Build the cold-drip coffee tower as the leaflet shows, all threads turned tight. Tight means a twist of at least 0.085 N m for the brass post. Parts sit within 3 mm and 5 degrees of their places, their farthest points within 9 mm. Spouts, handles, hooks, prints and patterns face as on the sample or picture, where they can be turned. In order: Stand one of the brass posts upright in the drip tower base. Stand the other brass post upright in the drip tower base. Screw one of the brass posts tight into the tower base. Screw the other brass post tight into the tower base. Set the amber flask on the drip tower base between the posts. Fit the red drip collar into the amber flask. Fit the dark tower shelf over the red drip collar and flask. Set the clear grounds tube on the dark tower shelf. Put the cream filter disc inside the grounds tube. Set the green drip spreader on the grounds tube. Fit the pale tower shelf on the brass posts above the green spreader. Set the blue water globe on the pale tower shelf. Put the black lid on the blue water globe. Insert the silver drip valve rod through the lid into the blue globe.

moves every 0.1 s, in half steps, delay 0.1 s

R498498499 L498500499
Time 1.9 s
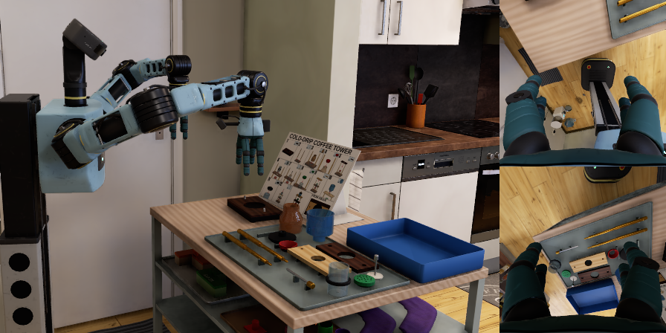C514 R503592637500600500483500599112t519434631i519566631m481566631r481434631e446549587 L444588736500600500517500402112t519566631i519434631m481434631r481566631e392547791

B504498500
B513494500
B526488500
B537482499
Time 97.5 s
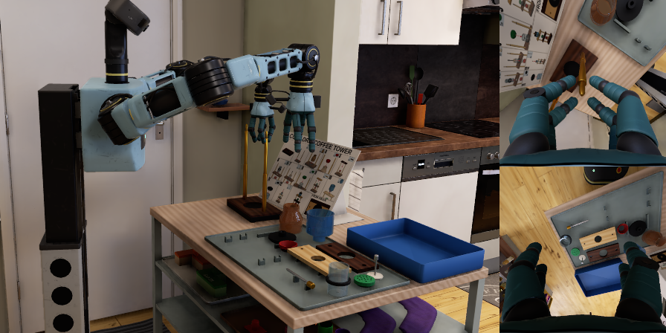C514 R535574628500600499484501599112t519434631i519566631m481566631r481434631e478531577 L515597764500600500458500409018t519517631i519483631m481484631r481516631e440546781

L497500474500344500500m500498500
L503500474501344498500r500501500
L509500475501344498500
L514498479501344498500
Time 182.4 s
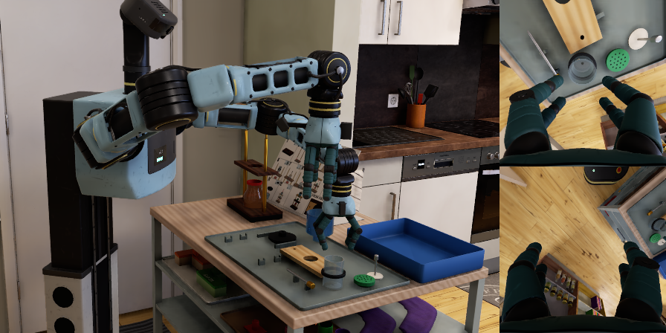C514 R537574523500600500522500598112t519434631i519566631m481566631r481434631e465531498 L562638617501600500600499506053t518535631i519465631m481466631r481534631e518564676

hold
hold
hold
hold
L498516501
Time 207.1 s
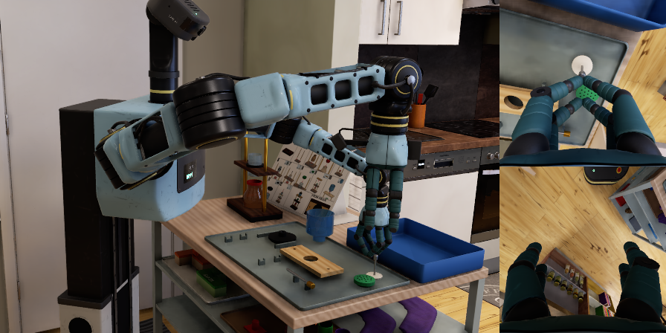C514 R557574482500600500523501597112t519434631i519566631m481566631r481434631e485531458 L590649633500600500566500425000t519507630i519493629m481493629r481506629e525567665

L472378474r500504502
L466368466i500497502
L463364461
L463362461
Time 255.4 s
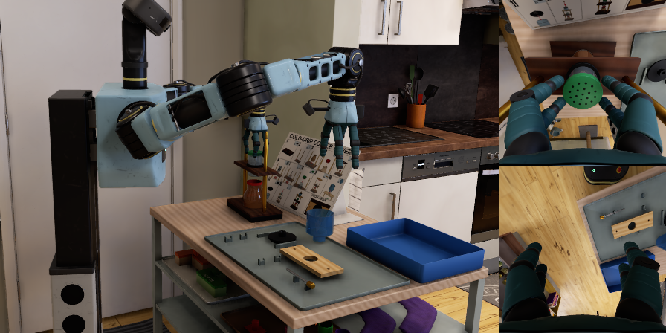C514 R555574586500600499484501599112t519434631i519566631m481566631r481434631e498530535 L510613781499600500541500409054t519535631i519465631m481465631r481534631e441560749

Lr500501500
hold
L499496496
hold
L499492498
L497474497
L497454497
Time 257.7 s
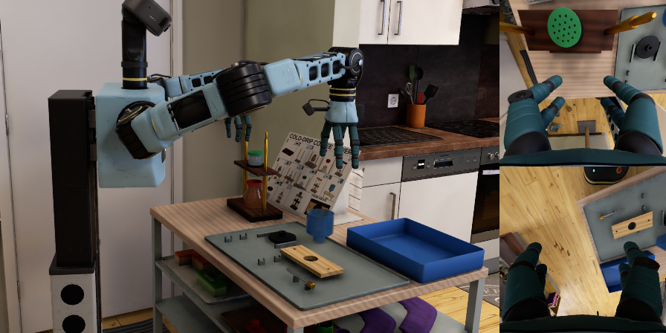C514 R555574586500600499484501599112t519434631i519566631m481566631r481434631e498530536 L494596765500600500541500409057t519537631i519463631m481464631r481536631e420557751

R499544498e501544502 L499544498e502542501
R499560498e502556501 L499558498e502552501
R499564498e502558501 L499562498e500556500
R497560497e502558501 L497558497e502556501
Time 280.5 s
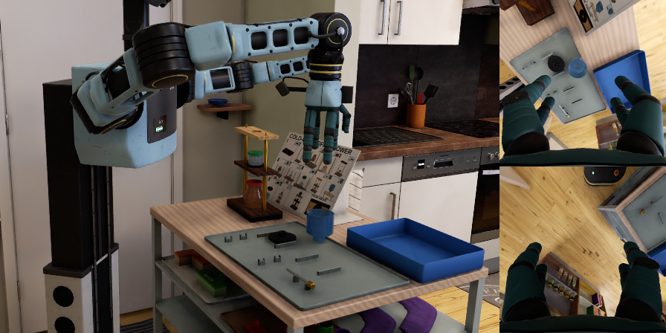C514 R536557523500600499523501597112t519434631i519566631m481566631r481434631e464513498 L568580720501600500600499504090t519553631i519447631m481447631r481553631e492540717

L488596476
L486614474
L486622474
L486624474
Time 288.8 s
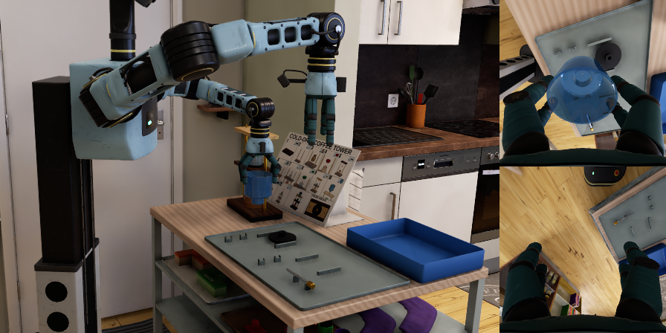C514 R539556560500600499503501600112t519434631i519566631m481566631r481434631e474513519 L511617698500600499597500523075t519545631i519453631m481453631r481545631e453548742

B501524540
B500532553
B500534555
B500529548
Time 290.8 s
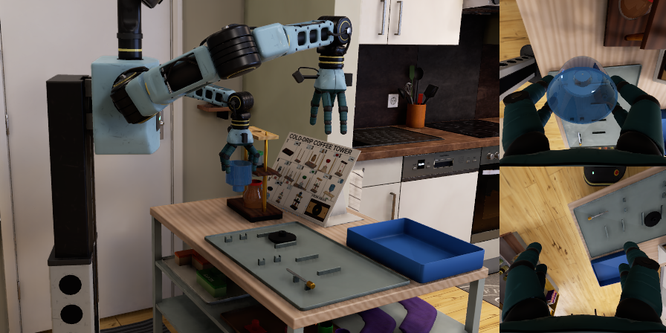C514 R549557600500600499484501599112t519434631i519566631m481566631r481434631e492513549 L496615731500600500592500539075t519545631i519453631m481453631r481545631e428548765

L507388529500532500500
L507370535500536500500
L508362539500538500500
L508360546500540500500t499486500i501522499m501523499r501479499
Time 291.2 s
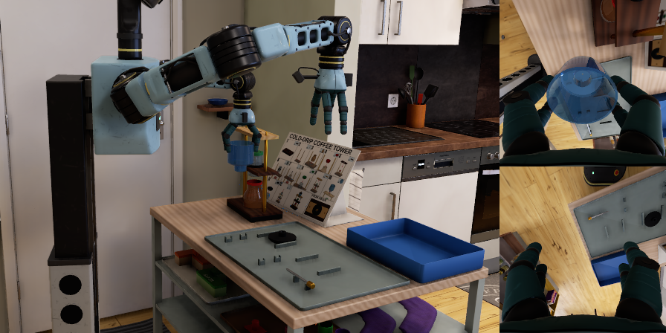C514 R549557599500600499484500599112t519434631i519566631m481566631r481434631e492513549 L497597736500600500597500522075t519545631i519453631m481453631r481545631e426545765

L511364553500542500500i501522499m501523499r501479499
L517376569500544500500i501522499m501523499r501479499
L521394584500546500500i501522499m501523499r501479499
L527430607500544500500i501522499m501523499r501479499
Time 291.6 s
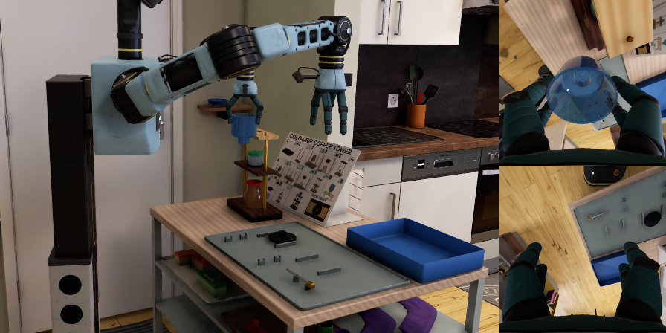C514 R549557600500600499484501599112t519434631i519566631m481566631r481434631e492513549 L500575745500600499600500498075t519545631i519453631m481453631r481545631e428541765

L529464622502542501500i501522499m501523499r501479499
L529488622502536499500i501522499m501523499r501479499
L526498611502532499500i501522499m501523499r501479499
L520498588502524499500i501522499m501523499r501479499
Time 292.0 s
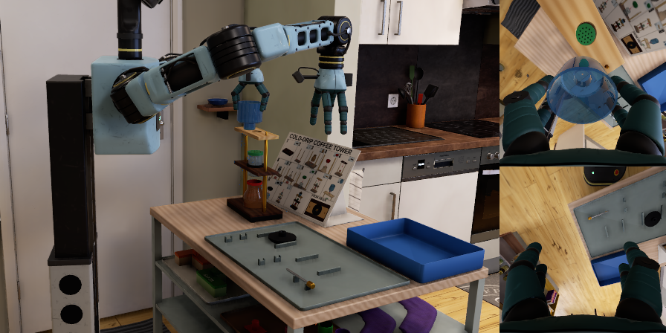C514 R550557600500600499484501599112t519434631i519566631m481566631r481434631e492513549 L505569765500600498597500475075t519545631i519453631m481453631r481545631e432540764

L513498566502518499500i501522499m501523499r501479499
L507498537i501522499m501523499r501479499
Li501522499m501523499r501479499
Li501522499m501523499r501479499
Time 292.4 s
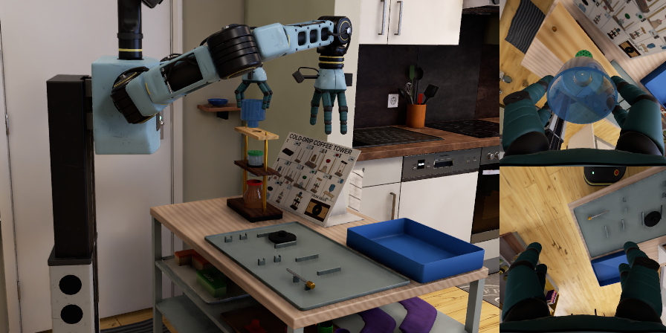C514 R550557600500600499484501599112t519434631i519566631m481566631r481434631e492513549 L507569776500600499594500466075t519545631i519453631m481453631r481545631e436540763

L498498499i501522499m501523499r501479499
Li501522499m501523499r501479499
Li501522499m501523499r501479499
L503500505i501522499m501523499r501479499e509492496
L511500520i501522499m501523499r501479499
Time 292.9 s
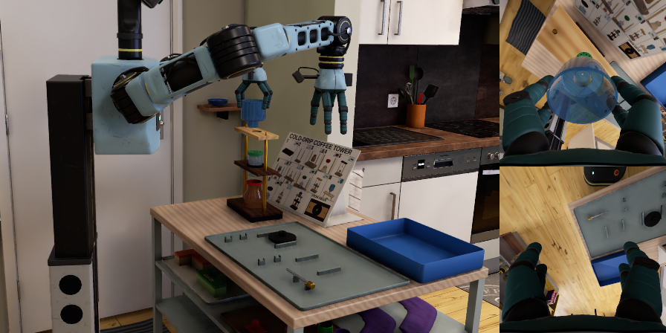C514 R550557600500600499484501599112t519434631i519566631m481566631r481434631e492513549 L507569776500600499594500466075t519545631i519453631m481453631r481545631e436540763

L515504529i501522499m501523499r501479499
L513508528i501522499m501523499r501479499
L509514519i501522499m501523499r501479499
L504514509i501522499m501523499r501479499
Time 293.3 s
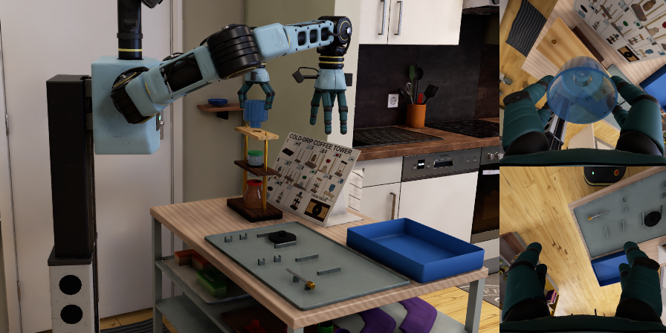C514 R550557600500600499484501599112t519434631i519566631m481566631r481434631e492513549 L510570781500600499594500466075t519545631i519453631m481453631r481545631e439539763

L499516502i501522499m501523499r501479499
L497514497i501522499m501523499r501479499
L497518497i501522499m501523499r501479499
L497524495i501522499m501523499r501479499
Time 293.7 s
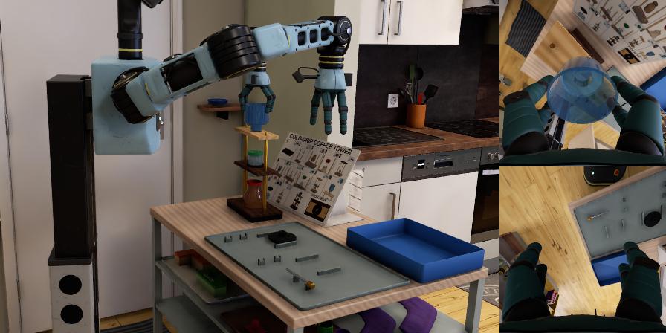C514 R549557600500600499484501599112t519434631i519566631m481566631r481434631e492513549 L510573782500600499594500466075t519545631i519453631m481453631r481545631e439540762

L499530496i501522499m501523499r501479499
L499534496i501522499m501523499r501479499
L499530498i501522499m501523499r501479499
Li501522499m501523499r501479499
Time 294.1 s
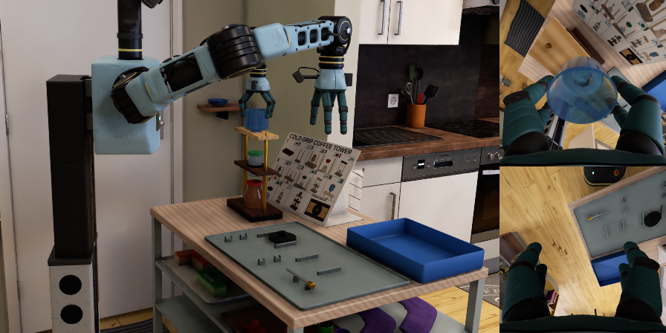C514 R550557600500600499484501599112t519434631i519566631m481566631r481434631e492513549 L511579781500600499594500466075t519545631i519453631m481453631r481545631e438541763

Li501522499m501523499r501479499
Li501522499m501523499r501479498
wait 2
Lt500493500i501511500m501512500r501490500
Lt500501500i500501500m500501500r500501500
Lt500502500i500498500m500498500r500502500
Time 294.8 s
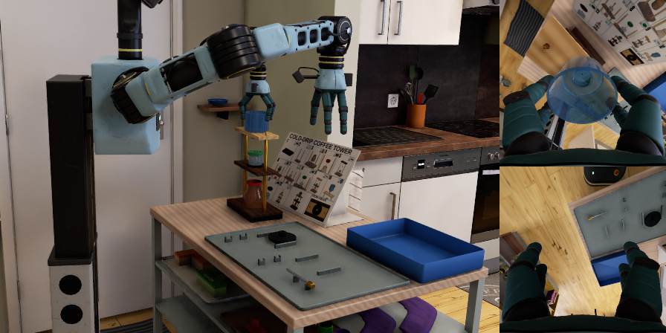C514 R549557600500600499484501599112t519434631i519566631m481566631r481434631e492513549 L511580781500600500594500466078t519547631i519453631m481452631r481547631e438542763

Lt500504500i500496500m500496500r500504500
Lt500508500i500492500m500492500r500507500
Lt500508500r500507500
Lt500504500i500497500m500497500r500504500
hold
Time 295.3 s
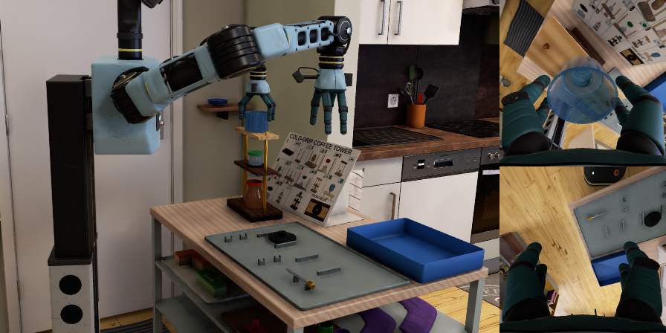C514 R549557600500600499484501599112t519434631i519566631m481566631r481434631e492513549 L511580781500600499594500466093t519555631i519446631m481445631r481554631e438542763

hold
L497498497500502500500
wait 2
L499488498
L499472498
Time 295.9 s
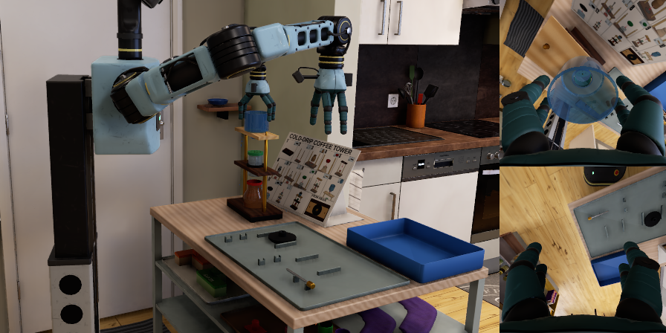C514 R549557600500600499484501599112t519434631i519566631m481566631r481434631e492513549 L511580781500600499594500465092t519555631i519446631m481446631r481554631e438542763

L499454498
L497442497
L497440495
L497446495
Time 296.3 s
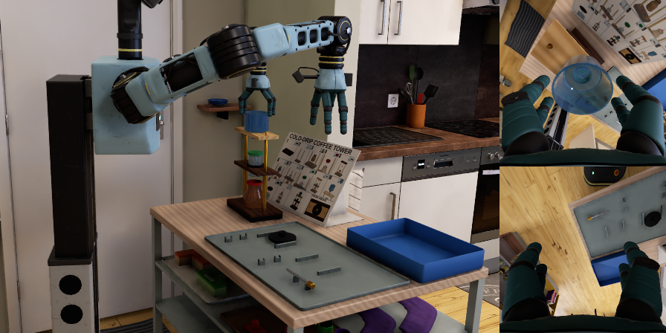C514 R550557600500600499484501599112t519434631i519566631m481566631r481434631e492513549 L511574782500600499594500465092t519555631i519446631m481446631r481554631e439540763

L497462497
L497478497
hold
hold
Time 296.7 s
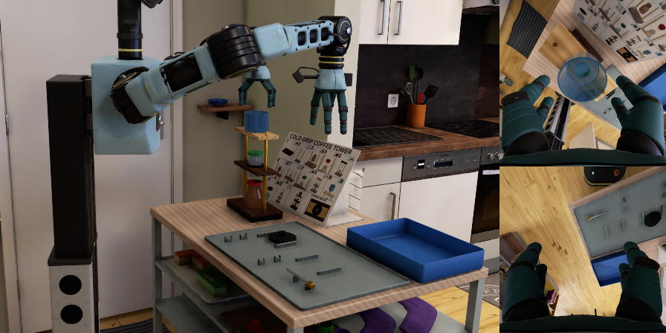C514 R549557600500600499484501599112t519434631i519566631m481566631r481434631e492513549 L511567781500600499594500465092t519555631i519446631m481446631r481554631e441538762

hold
L502498476500504500500t500493500i500506500m500506500r500494500
L510498449500510500500t500487500i500512500m500512500r500488500
L517498414502518501500t500487500i500512500m500512500r500488500
L522498388502524501500t500488500i500512500m500512500r500488500
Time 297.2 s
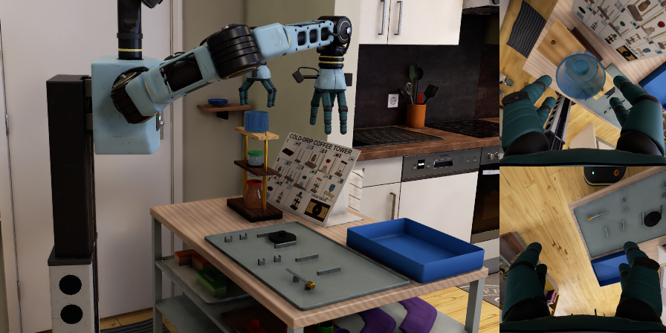C514 R549557600500600499484501599112t519434631i519566631m481566631r481434631e492513549 L511567779500600499593500463081t519548631i519451631m481451631r481549631e441538762

L524498372500528500500t500488500i500512500m500512500r500488500
L527500364498530499500t500488500i500512500m500512500r500488500
L528504360498530499500t500489500i500512500m500512500r500488500
L528512360498532499500t500495500i500506500m500506500r500495500
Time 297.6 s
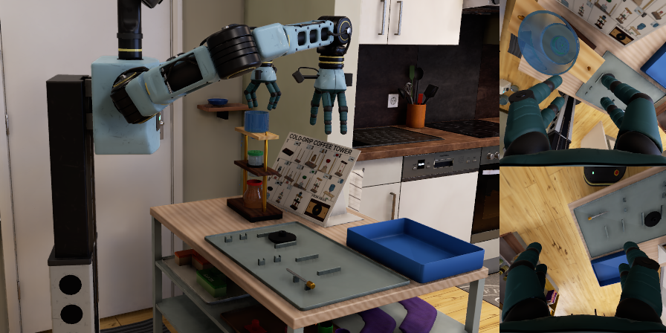C514 R550557600500600499484501599112t519434631i519566631m481566631r481434631e492513549 L516567760500600501587500450051t519532631i519465631m481465631r481534631e444539761

L527528364500534500500t500496500i500505500m500505500r500495500e548506476
L524546372499536502500i500503499r500497499
L523570386499536502500t500494499i500509498m500509498r500490498
L518590401498536501500t500498499i500504499m500504499r500496499
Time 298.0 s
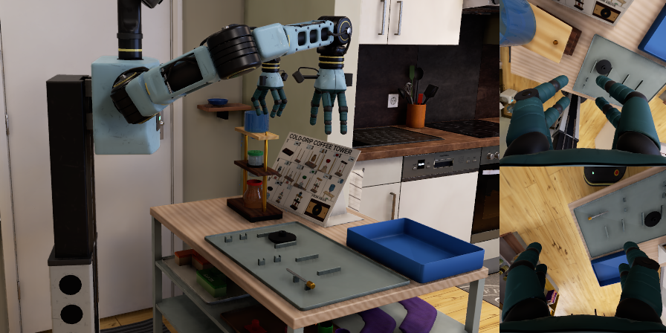C514 R550557600500600499484501599112t519434631i519566631m481566631r481434631e492513549 L521571738500600501576501434037t519525631i519473631m481472631r481527631e451541758

L515610423498534499500t500501500i500500501m500501500r500500501
L510622441498534499500i500498501
L507630452499532498500r500502501
L505634458499532498500
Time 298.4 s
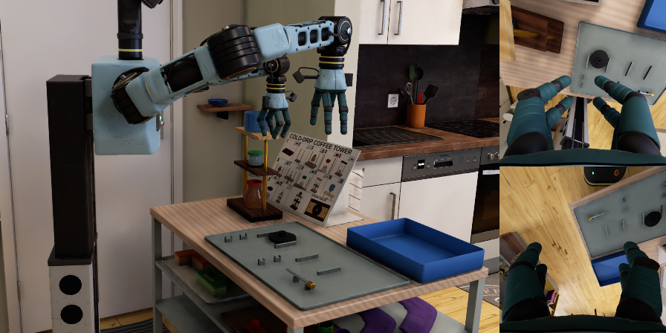C514 R550557599500600499484500599112t519434631i519566631m481566631r481434631e492513549 L524588723499600501561501421033t519524631i519475631m481476631r481524631e455546755

L506636462499530498500
L506636462498530499500
L506636464500530500500
L506634464501530498500
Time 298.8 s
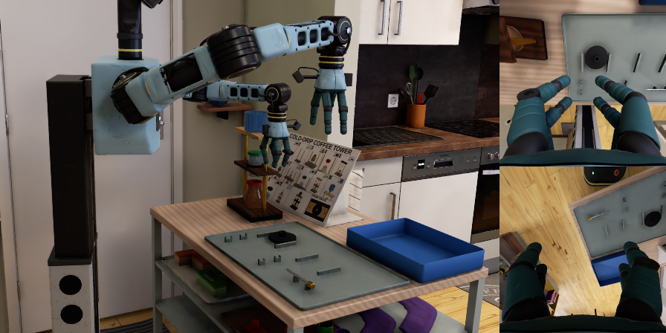C514 R549557599500600499484501599112t519434631i519566631m481566631r481434631e492513549 L525610717499600500546501411033t519525631i519475631m481476631r481525631e457554752

L506634464501530498500
L506630464501530498500
L505620468501528498500
L503604472501524498500
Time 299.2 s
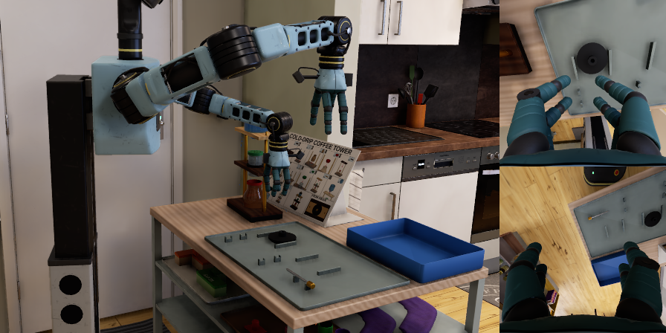C514 R550557599500600499484501599112t519434631i519566631m481566631r481434631e492513549 L527632711499600501530501405033t519525631i519475631m481476631r481525631e461563747

L501584480499520498500
L500564484499514498500
L500538492501510498500
L499518496501504498500
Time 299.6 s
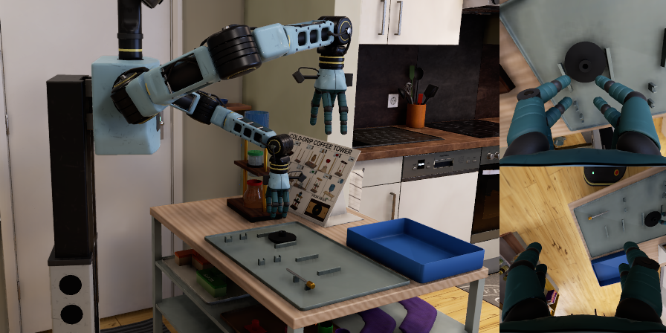C514 R550557599500600499484500599112t519434631i519566631m481566631r481434631e492513549 L527648706499600500518500402033t519525631i519475631m481476631r481525631e463569741

hold
hold
hold
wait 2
L498498501
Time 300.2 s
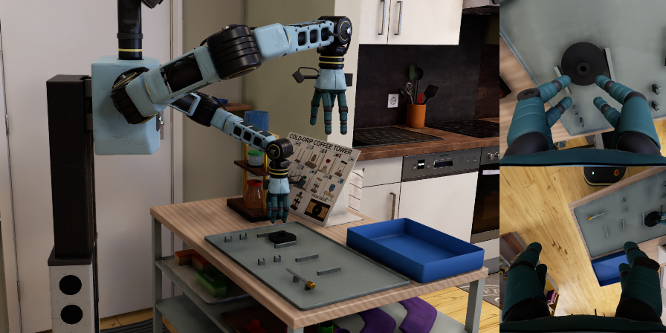C514 R550557599500600500484500599112t519434631i519566631m481566631r481434631e492513549 L528650706500600501516501401033t519525631i519475631m481476631r481525631e464570740

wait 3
L500516500
L500534500
L500554500
L498560499
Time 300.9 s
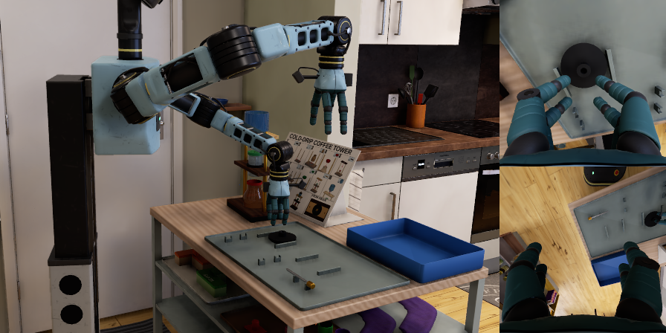C514 R549557599500600500484500599112t519434631i519566631m481566631r481434631e492513549 L528653706500600501516501401033t519525631i519475631m481476631r481525631e464571739

L498556499499498498500
L498544499
L498528501
hold
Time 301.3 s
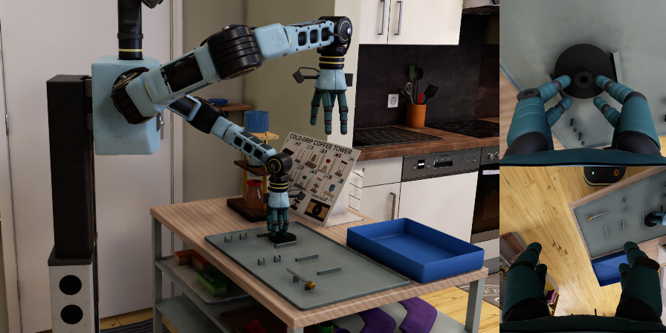C514 R550557599500600500484500599112t519434631i519566631m481566631r481434631e492513549 L528662706500600500517500401033t519525631i519475631m481476631r481525631e465574736

hold
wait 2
Lt500496500i500505500m500504500r500494500
hold
Lt500496500i500505500m500505500r500494500
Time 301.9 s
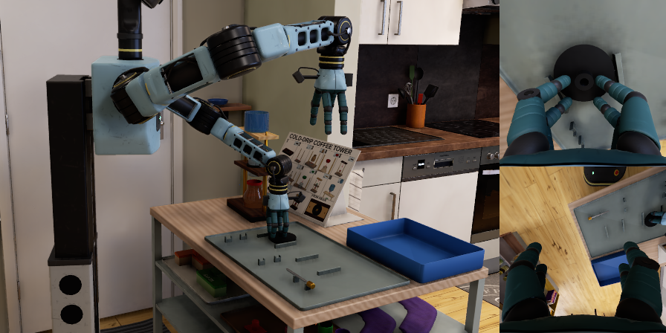C514 R550557599500600500484500599112t519434631i519566631m481566631r481434631e492513549 L528663706500600500517500401032t519524631i519476631m481476631r481524631e465575735

Lt500496500i500504500m500504500
Lt500498499i500504499m500503499r500495498
Lt500494498i500511497m500510497r500489496
Lt500489496i500518493m500516494r500483493
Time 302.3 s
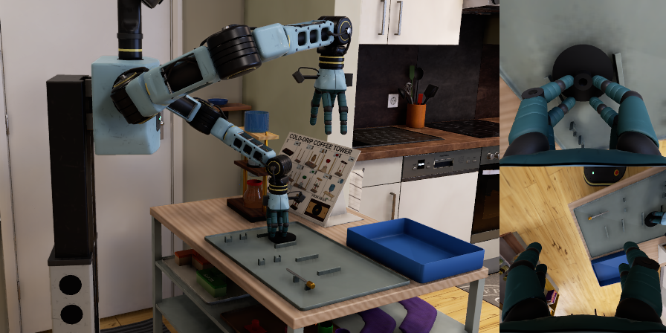C514 R550557599500600500484500599112t519434631i519566631m481566631r481434631e492513549 L528663706500600500517500401023t519520631i519480631m481481631r481518631e465575735

Lt500488496i500518492m500516493r500484493
Lt500487496i500519492m500511495r500489495
L498498499500502500500m500507497r500493497
Li500518493
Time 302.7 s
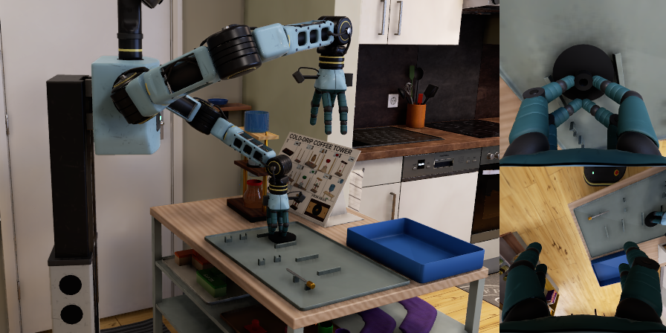C514 R550557599500600500484500599112t519434631i519566631m481566631r481434631e492513549 L528663706500600500517500401019t519519630i519483630m481493626r481505626e465575735

Lr500494498
Lt500489496i500517493m500506498r500495498
Lt500490497i500516494m500504499r500496499
Lt500491497i500514495m500503499r500497499
Li500513495m500502499r500498499
L498486499t500493498i500512496m500501500r500499500
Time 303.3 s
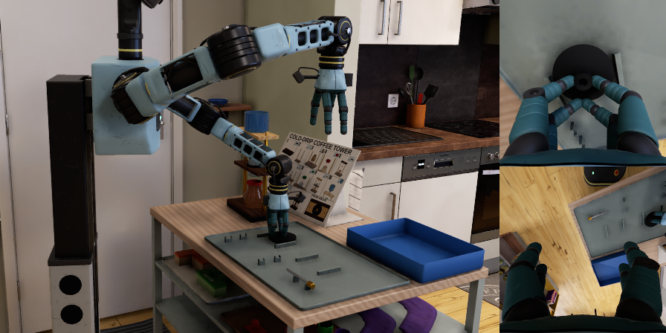C514 R550557599500600500484500599112t519434631i519566631m481566631r481434631e492513549 L528663706500600500516500401020t519518630i519482631m481492627r481505627e465575735

L498464499i500511496m500499500r500501500
L498438501500494500500t500494498
L496416505500486500500t500494499i500510497r500501501
L496396514500470500500
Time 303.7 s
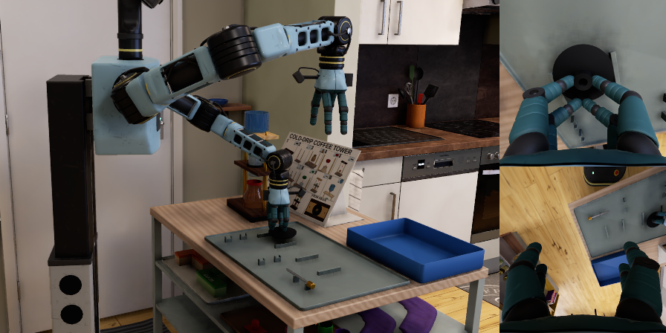C514 R550557599500600500484500599112t519434631i519566631m481566631r481434631e492513549 L528657706500600500518500402020t519519630i519482631m481491628r481507627e464573737

L494380521500454500500r500499500
L495368528499440502500i500509497m500499501r500501500
L496360530499434502500t499496499i500507498m500497502r500503501e488444538
L495358532499430502500t499497499i500505498m500495502r500505501
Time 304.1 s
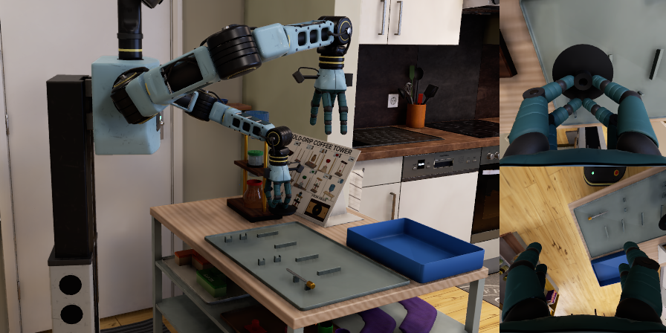C514 R550557599500600500484500599112t519434631i519566631m481566631r481434631e492513549 L528638710501600500542500409020t519519631i519482631m481491628r481507628e462566744

L494358531499430502500t500498499i500504499m500495502r500505502
L494358531499428502500i500503499m500495501r500504501
L494358531499428502500t500497499i500505498m500499500r500501500
L495356532499428502500t500494498i500509497m500504498r500496498
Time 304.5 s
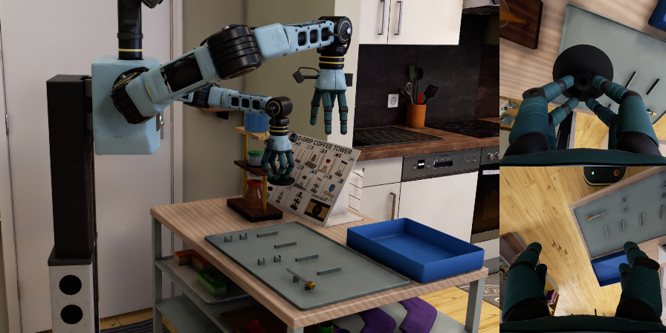C514 R550557599500600500484500599112t519434631i519566631m481566631r481434631e492513549 L527615715501600500574499433022t519519631i519481631m481485630r481512630e459557750

L495356532499428502500t500491497i500515495m500510496r500491496
L496356530499428502500t500488496i500518493m500512495r500488495
L494356531499428502500
L494360538500426500500i500516494m500505498r500495498e506444502
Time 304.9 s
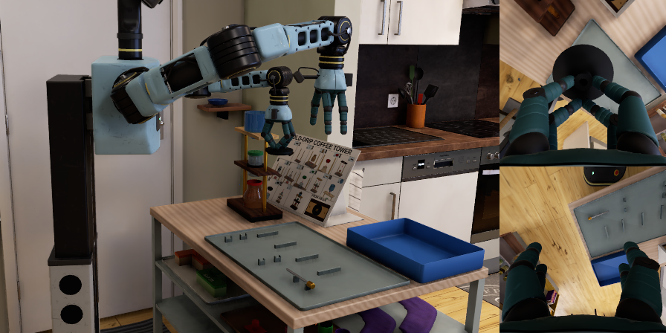C514 R550557599500600499484500599112t519434631i519566631m481566631r481434631e492513549 L527591720501600500595499468019t519518630i519483631m481493627r481505627e458550753

Re503500505 L493364550500424500500t500492498i500513496m500502500r500498500e499426504
L491382570499420502500t500493498i500511497m500500501r500500501e488426507
L489404594499418502500t500494499i500509497m500498501r500502501e478440511
L485436616499418502500t500496499i500507498m500497501r500504501e474456514
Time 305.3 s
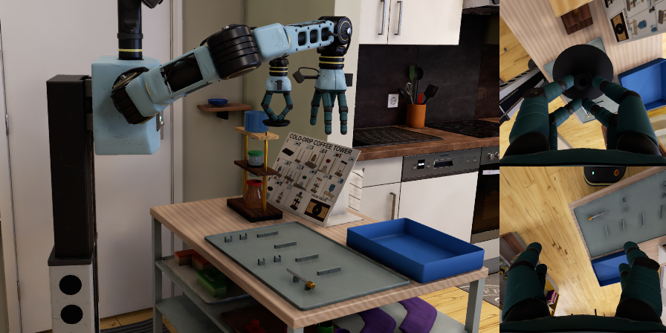C514 R550557599500600500484500599112t519434631i519566631m481566631r481434631e492513549 L526570729500600500599500512020t519518631i519482631m481492628r481506628e457539754

L485464633502422501500t500497499i500506498m500495501r500505501e467472516
L486486637502428501500i500505499m500495502r500505502
L486496637502432501500t500498500i500504499m500495502r500504502
L486500627502438501500i500505499m500498501r500502501
